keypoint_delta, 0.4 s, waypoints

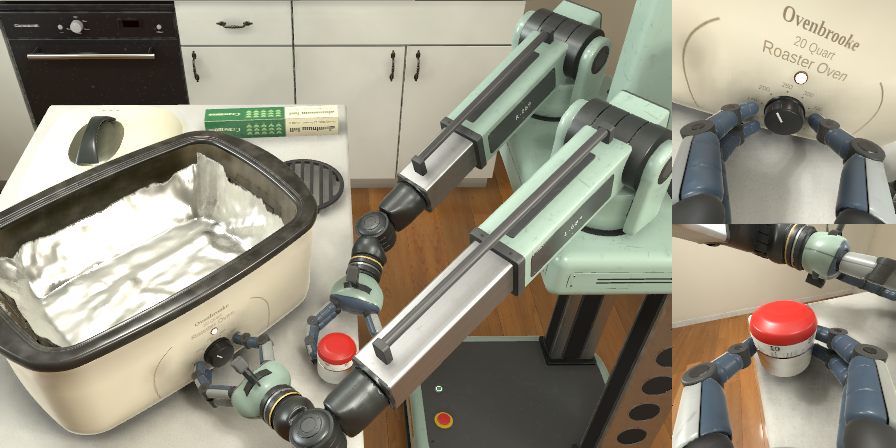R 8 886 693, -28 28 -92, -96 -1 29, 55, tips 0 -36 145, 12 36 146, -12 36 146. L -170 857 673, -62 25 74, 69 -27 67, 54, tips 0 36 146, 12 -35 146, -12 -35 146. Camera 921, 0 66 75, 100 -1 0

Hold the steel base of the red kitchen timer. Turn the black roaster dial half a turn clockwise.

R500500500486499504514499496t500532489i500474493m500474493 L488505489510466505536513533t500494500i500505501m500505501
